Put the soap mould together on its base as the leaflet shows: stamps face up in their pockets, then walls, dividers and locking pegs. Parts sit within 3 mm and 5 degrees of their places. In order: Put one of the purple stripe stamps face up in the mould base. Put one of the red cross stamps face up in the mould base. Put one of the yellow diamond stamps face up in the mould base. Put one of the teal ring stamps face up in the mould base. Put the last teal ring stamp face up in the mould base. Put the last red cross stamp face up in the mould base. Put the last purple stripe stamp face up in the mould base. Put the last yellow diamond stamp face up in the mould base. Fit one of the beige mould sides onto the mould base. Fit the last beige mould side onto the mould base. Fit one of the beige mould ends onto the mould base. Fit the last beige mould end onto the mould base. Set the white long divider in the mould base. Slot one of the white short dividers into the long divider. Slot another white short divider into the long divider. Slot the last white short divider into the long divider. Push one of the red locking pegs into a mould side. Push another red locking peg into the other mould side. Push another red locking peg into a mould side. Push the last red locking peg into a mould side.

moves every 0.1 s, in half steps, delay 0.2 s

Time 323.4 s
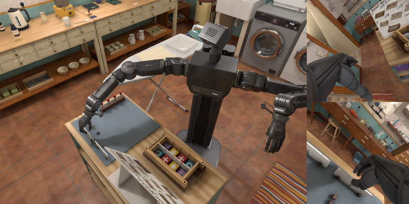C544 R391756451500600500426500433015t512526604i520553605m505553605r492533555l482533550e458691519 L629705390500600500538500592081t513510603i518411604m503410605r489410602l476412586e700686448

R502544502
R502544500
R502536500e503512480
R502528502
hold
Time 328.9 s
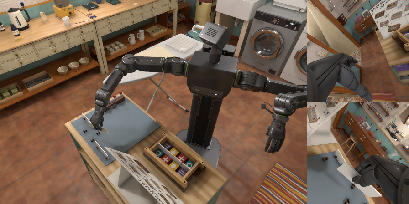C544 R421742444498600500462499408000t512532604i520545605m505545606r491535548l482535544e459687533 L629705390500600500538500592081t513510603i518411604m503410605r489410602l476412586e700686448

R644498468500450500500
R644500468500450500500
R644500470500450500500
R644500470500450498500
R644500470500450498500
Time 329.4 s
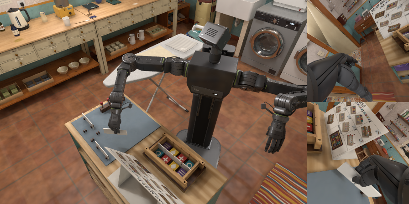C544 R448742437496600499495499400000t512532604i520545605m505545606r491535548l482535544e459686533 L629705390500600500538500592081t513510603i518411604m503410605r489410602l476412586e700686448

R644500470500450498500t502507497i499496498m500495497r500501500e499488450
R644500470500450500500
R644500470500450500500
R644500470500450500500
R644500470498450498500t500507498m500497499
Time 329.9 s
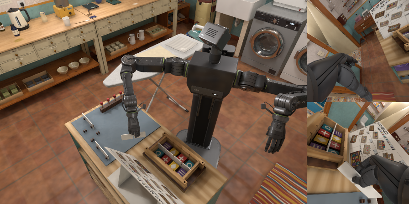C544 R476742430496600498528499404000t513532604i520545605m505544605r491536548l482535544e458684525 L629706390500600500538500592081t513510603i518411604m503410605r489410602l476412586e700686448

R644502470498450498500e510484413
R636506473498454498500e514488411
R629508473498456500500
R611514479500462500500
R591518482500466500500
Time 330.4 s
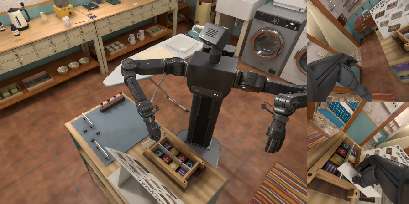C544 R503743423497600496557499418000t513532604i520545605m506545606r491536548l482535544e460682509 L629705390500600500538500592081t513510603i518411604m503410605r489410602l476412586e700686448

R565524488500476498500
R540526493498484498500
R520520499
hold
R504504504500498500500
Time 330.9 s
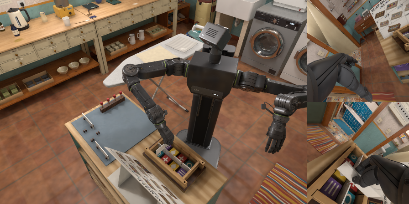C544 R516747420497600496570499429000t513532604i520545605m506545606r491536548l482535544e462684498 L629706390500600500538500592081t513510603i518411604m503410605r489410602l476412586e700686448

hold
hold
hold
Rt501507498i499497499m499496498
hold
hold
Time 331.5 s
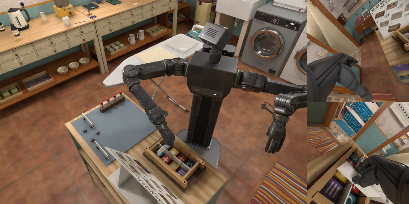C544 R517748420497600496571499429000t513532604i520545605m506545606r491536548l482535544e462684498 L629706390500600500538500592081t513510603i518411604m503410605r489410602l476412586e700686448

hold
R498498502
hold
R496498502
hold
R498500502
hold
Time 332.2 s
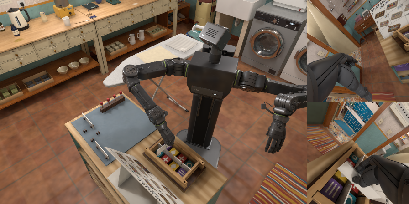C544 R516748420498600496571499429000t513532604i519546605m505545606r491536548l482535544e462684498 L629706390500600500538500592081t513510603i518411604m503410605r489410602l476412586e700686448

hold
R500502502498494500500
R498502502496488498500
R498502502
R498500502496494498500
R500500502
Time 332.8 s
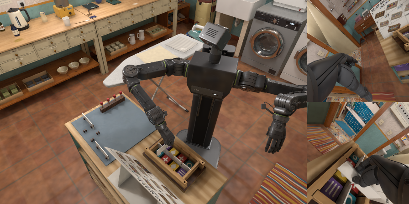C544 R516748420498600495573498432000t513532604i519546605m505545606r491536548l482535544e462685498 L629706390500600500538500592081t513510603i518411604m503410605r489410602l476412586e700686448

hold
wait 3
R500500504500498500500
R502502504
R502504504
R502504502
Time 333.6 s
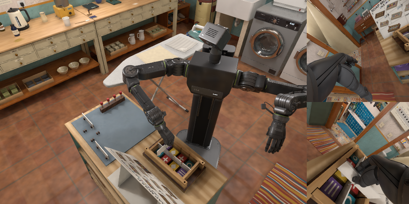C544 R516749420499600493575497433000t513532604i519546605m505545606r491536548l482535544e462686499 L629706390500600500538500592081t513510603i518411604m503410605r489410602l476412586e700686448

R500510502
R500514502
R500514504
R500510504
hold
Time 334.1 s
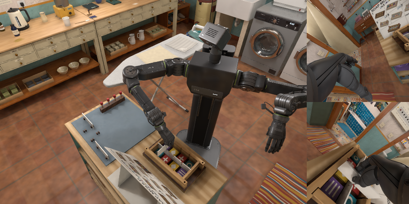C544 R516751420499600493575497434000t513532604i519546605m505545606r491536548l482535544e462686498 L629706390500600500538500592081t513510603i518411604m503410605r489410602l476412586e700686448

hold
hold
hold
Rt500507498m500495497
hold
hold
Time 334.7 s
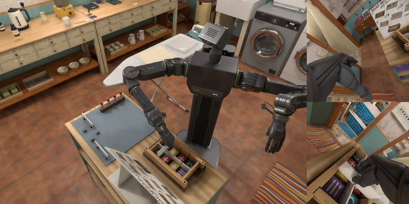C544 R516752420499600493575497434000t513532604i519546605m505545606r491536548l482535544e462687498 L629706390500600500538500592081t513510603i518411604m503410605r489410602l476412586e700686448

R500516502e503500492
R500534502
R500548502
R498552502
R498544502
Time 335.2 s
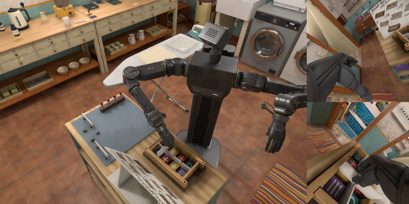C544 R517755420499600493575497434000t513532604i519546605m506544605r491536548l482535544e462688497 L629706390500600500538500592081t513510603i518411604m503410605r489410602l476412586e700686448

R500536502
R500522502
hold
hold
hold
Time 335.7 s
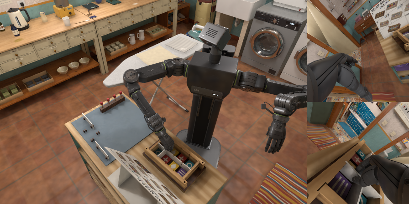C544 R516763420499600493575497434000t513532604i519545605m506544605r491536548l482535544e463691496 L629706390500600500538500592081t513510603i518411604m503410605r489410602l476412586e700686448

hold
hold
Ri500497499m499497498
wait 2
Rt500504499i500499500m500498500
Rt500499500i499500500m501500500
R500500502i499501500m500501500
Rt500498500i500501500m500501500
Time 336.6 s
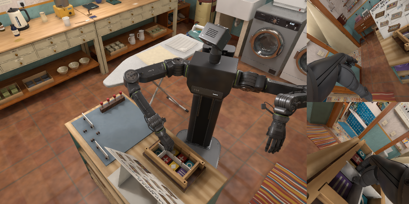C544 R516763420499600493575497434001t513532604i520546605m506545605r491536548l482535544e463691496 L629706390500600500538500592081t513510603i518411604m503410605r489410602l476412586e700686448

Rt500498500i500502500m500502500
Rt500497500i500503500m500503500
Rt500497500i500503500m500505500r500500501l500500501
Ri500503500r500499504l500499503
Rr500500503
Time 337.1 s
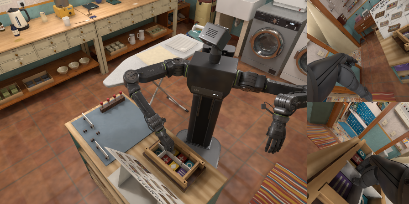C544 R516763420499600493575497434008t513528604i519549605m506549605r492536548l482535544e463691496 L629706390500600500538500592081t513510603i518411604m503410605r489410602l476412586e700686448

Rr500501503l501498504
Rr500498503
Rr500498503
Rr500499503l500500501
Rl500500501
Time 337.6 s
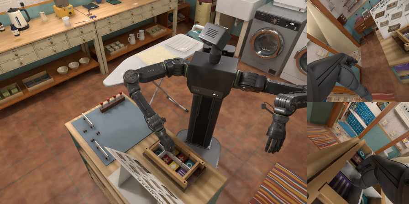C544 R516763420499600493575497434011t513527604i519551605m506551605r492534554l482532549e463691496 L629706390500600500538500592081t513510603i518411604m503410605r489410602l476412586e700686448

Rr500500501
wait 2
R498460504500502500500
R489428511502508500500t500498500i501502500m500502500
R456418537502526500500e478458568
R418436566502546500500
R388460588502560500500
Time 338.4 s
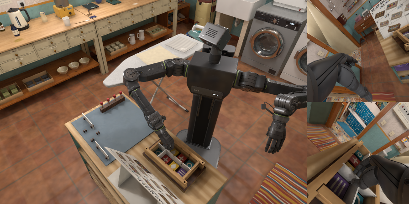C544 R514755422498600494572497431014t513526604i520552605m506553605r492534556l482532550e462687500 L629706390500600500538500592081t513510603i518411604m503410605r489410602l476412586e700686448

R372480601502568498500
R364490601502570498500
R358496596504572498500
R351498578504572498500
R344500559504572498500
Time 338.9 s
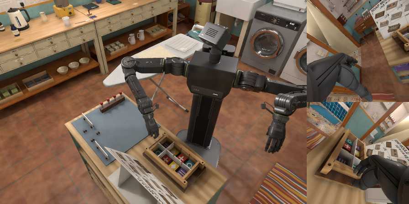C544 R490749440497600496535497406015t513525604i520553605m506553605r492534556l482532550e458688531 L629705390500600500538500592081t513510603i518411604m503410605r489410602l476412586e700686448

R337502525504572498500
R333502495502572500500
R337502461502572500500
R343500434502574500500e487482421 Le500500502
R354500416502572500500e487474391
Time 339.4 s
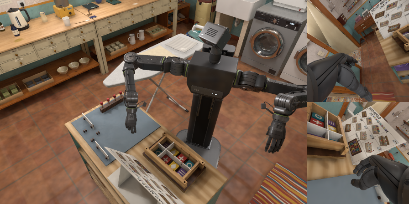C544 R459750445498600499487499401015t513525604i520553605m506553605r492534556l482532550e460690541 L629705390500600500538500592081t513510603i518411604m503410605r489410602l476412586e700686448

R360498407500572500500e490478374
R372502408500568502500e499484372
R384506414498562502500
R401514426498554502500
R420520441498544502500
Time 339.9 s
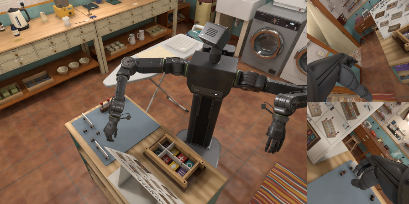C544 R431751428500600501443501418015t513525604i520553605m506553605r492534556l482532550e458686518 L629706390500600500538500592081t513510603i518411604m503410605r489410602l476412586e700686448

R445530460498534502500
R468532476498524502500
R485526487
R494514496
R498506500
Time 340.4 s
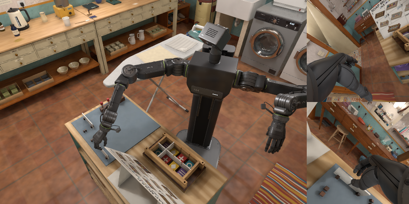C544 R420756419501600500426500433015t513525604i520553605m506553605r492534556l482532550e460689504 L629705390500600500538500592081t513510603i518411604m503410605r489410602l476412586e700686448

hold
hold
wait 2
R500516502
R500534502
R500546502
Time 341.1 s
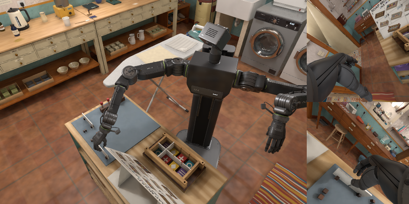C544 R420757419500600500425500433015t513525604i520553605m506553605r492534556l482532550e461689503 L629705390500600500538500592081t513510603i518411604m503410605r489410602l476412586e700686448

R500544502
R500536502
R502528502
R502516502
R502508502
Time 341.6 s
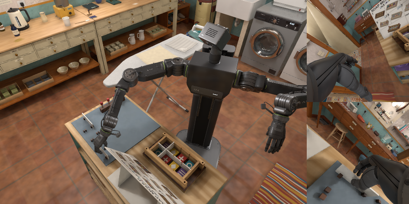C544 R419765419500600500425500433015t513525604i520553605m506553605r492534556l482532550e461693501 L629706390500600500538500592081t513510603i518411604m503410605r489410602l476412586e700686448

hold
Rt500503500i500497500m500497500
Rt500505500i500495500m500495500
Rt500505500i500495500m500495500
Rt500505500i499495500m500494500
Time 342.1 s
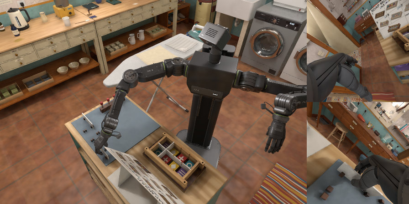C544 R420766419500600500425500433013t513527604i520552605m506552605r492534556l482532550e461694501 L629705390500600500538500592081t513510603i518411604m503410605r489410602l476412586e700686448

Rt500505500i499495500m500494500
Rt500505500i500494500m500494500
Rt500502499i500499499m499498499
Rt501507497i499498498m499497497r500500499l500501499
Rt501509496i499498498r500500497l501500498
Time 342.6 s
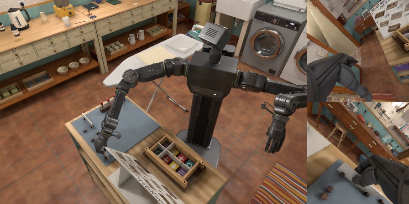C544 R420766419500600500425500433001t513531605i520545606m506545606r492534556l482532550e461694501 L629705390500600500538500592081t513510603i518411604m503410605r489410602l476412586e700686448

Rt501509497i499497499m500496498l501500498
Ri499496499l501500498
Rr500500498l500500498
Rr500500498l500500498
hold
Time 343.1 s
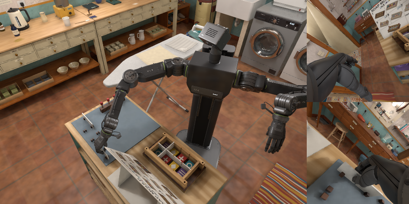C544 R420766419500600500425500433000t513532604i520545605m506545605r492534553l483533547e461694501 L629705390500600500538500592081t513510603i518411604m503410605r489410602l476412586e700686448

Rr500500498l500501498
R500494502
R500488502
R500480502r500501499l500501499e500484496
R502476502e500482500
R502474502e498488500
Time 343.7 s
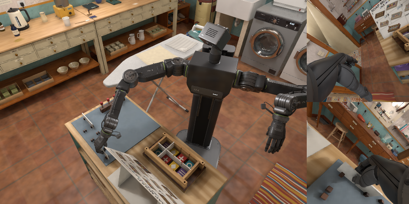C544 R419765419500600500425500433000t513532604i520545605m506545605r492534550l482534544e461693501 L629705390500600500538500592081t513510603i518411604m503410605r489410602l476412586e700686448

R502478502e498494500
R502484502r500501499
R502488502
hold
hold
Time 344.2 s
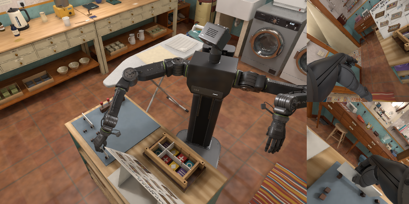C544 R420762419500600500425500433000t513532604i520545605m506545605r492535549l482535544e461691502 L629706390500600500538500592081t513510603i518411604m503410605r489410602l476412586e700686448

hold
R500498502
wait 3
R504468504500492500500
R513436509500484500500
R532410526500472502500
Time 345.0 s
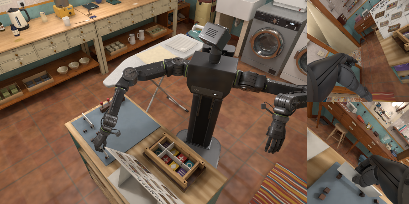C544 R420761419500600500426500433000t513532604i520545605m506545605r492535548l482535544e461691502 L629705390500600500538500592081t513510603i518411604m503410605r489410602l476412586e700686448

R557408544500462502500
R582422563500454500500
R599444576500452500500
R610466583500450500500
R614480585500450500500
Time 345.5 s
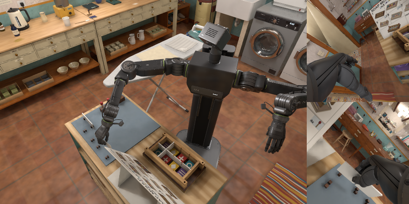C544 R429746426499600499442499419000t513532604i520545605m506545605r492535548l482535544e458686520 L629705390500600500538500592081t513510603i518411604m503410605r489410602l476412586e700686448

R618492584500450498500
R622496582500450498500
R627498574500450498500
R632498559500450498500
R639500539500450498500
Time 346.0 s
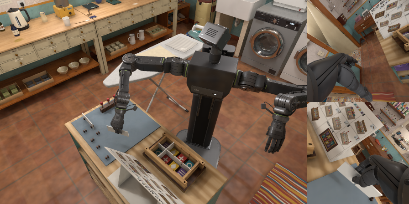C544 R451743441498600498472498404000t513532604i520545605m506545605r492535548l482535544e460689540 L629705390500600500538500592081t513510603i518411604m503410605r489410602l476412586e700686448

R641500515500450498500
R640500489500450498500
R636500465500450498500e485480429 Le502500500
R631500445500450500500
R624498430500450500500
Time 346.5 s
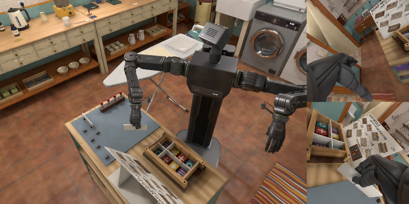C544 R478742445498600497505497400000t513532604i520545605m506545605r492535548l482535544e460689540 L629705390500600500538500592081t513510603i518411604m503410605r489410602l476412586e700686448

R619500420500450500500
R617500414498450498500
R616500412498450498500e516476355
R615502414498452498500e528480354
R611504416498454498500e535484363
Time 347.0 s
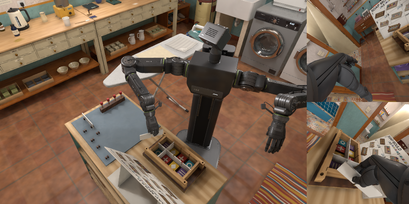C544 R501743430499600497538498408000t513532604i520545605m506545605r492535548l482535544e459683514 L629706390500600500538500592081t513510603i518411604m503410605r489410602l476412586e700686448

R603508423498456498500
R590512432498462498500
R574516443498468498500
R551522460498476498500
R532526476498484498500
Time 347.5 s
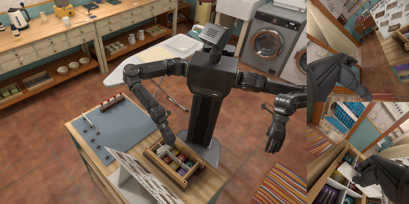C544 R521744414501600497564497423000t513532604i520545605m506545605r492535548l482535544e466682490 L629706390500600500538500592081t513510603i518411604m503410605r489410602l476412586e700686448

R517520491498490498500
R508512497
R502504502498498500500
hold
hold
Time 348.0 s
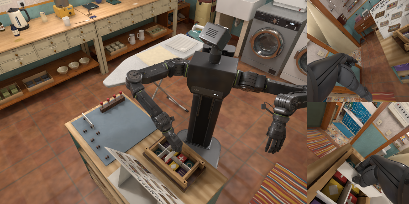C544 R527748409502600496571496430000t513532604i520545605m506545605r492535548l482535544e468685485 L629706390500600500538500592081t513510603i518411604m503410605r489410602l476412586e700686448

hold
R500498502
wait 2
R500502502498500498500
R498506502496500498500t500507498m499495498
R498508502
R498506502496498498500
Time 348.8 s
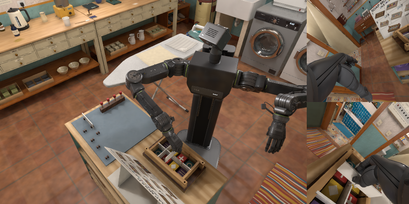C544 R527749409502600495571495430000t513532604i520545605m506545605r492535548l482535544e468685486 L629706390500600500538500592081t513510603i518411604m503410605r489410602l476412586e700686448

R500510504
R500514504
R500514502500500500500
hold
hold
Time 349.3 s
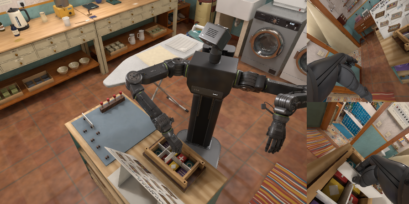C544 R527751409503600494571494430000t512532604i519545605m505545605r492535548l482535544e468687486 L629706390500600500538500592081t513510603i518411604m503410605r489410602l476412586e700686448

hold
hold
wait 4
R498516504
R498534504e504512494
R500550504e505522492
